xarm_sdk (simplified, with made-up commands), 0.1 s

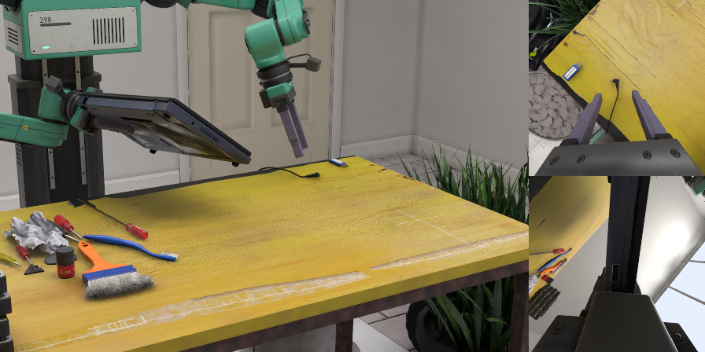R 380 -3 871, 95 32 2, -21 58 79, 27. L 421 339 785, 22 26 -94, 77 -64 0, 56. Camera 1811 -553 1230, -83 48 -29, 50 87 1
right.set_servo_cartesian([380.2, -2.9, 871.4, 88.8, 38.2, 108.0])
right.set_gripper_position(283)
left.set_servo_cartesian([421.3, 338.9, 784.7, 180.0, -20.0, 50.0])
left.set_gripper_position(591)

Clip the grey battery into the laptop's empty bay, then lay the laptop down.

right.set_servo_cartesian([356.8, 11.6, 846.1, 87.1, 23.1, 109.8])
right.set_gripper_position(0)
left.set_servo_cartesian([420.6, 338.8, 785.1, 179.8, -20.0, 50.0])
